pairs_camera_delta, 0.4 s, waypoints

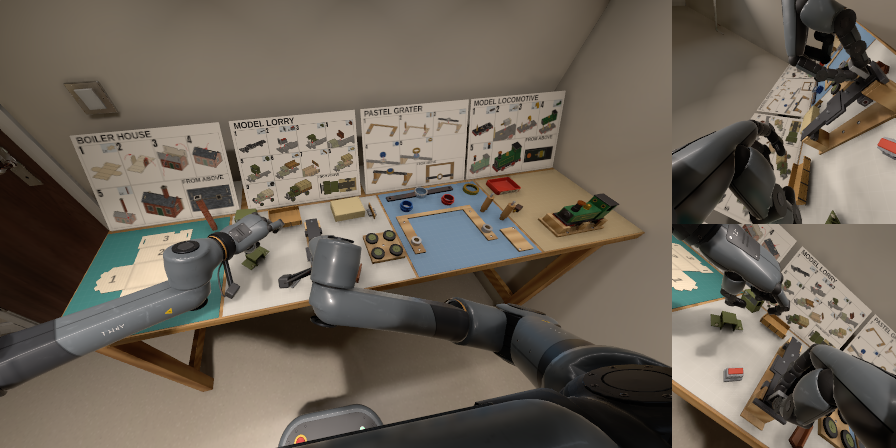R -36 111 592, 1 66 76, -21 -74 64, 2, tips 17 38 123, 24 56 124, 6 56 124, -14 43 56. L -189 33 644, 1 13 99, -68 72 -9, 26, tips 17 -17 107, 27 -75 109, 6 -44 75, -13 -40 67. Base. Camera 608, 0 -67 -74

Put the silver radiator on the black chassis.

R: position x=+0 y=+1 z=+1 rotation rx=+0.1 ry=-0.1 rz=+0.2 grip=+5 thumb thumb_x=+0 thumb_y=-3 thumb_z=+0 index index_x=+0 index_y=+3 index_z=+0 middle middle_x=+0 middle_y=+3 middle_z=+0 ring ring_x=+0 ring_y=+0 ring_z=+0 | L: position x=-39 y=+0 z=-12 rotation rx=+3.9 ry=-0.2 rz=-4.1 grip=-1 thumb thumb_x=+0 thumb_y=+0 thumb_z=+0 index index_x=+0 index_y=+0 index_z=+0 middle middle_x=+0 middle_y=+0 middle_z=+0 ring ring_x=+0 ring_y=+0 ring_z=+0
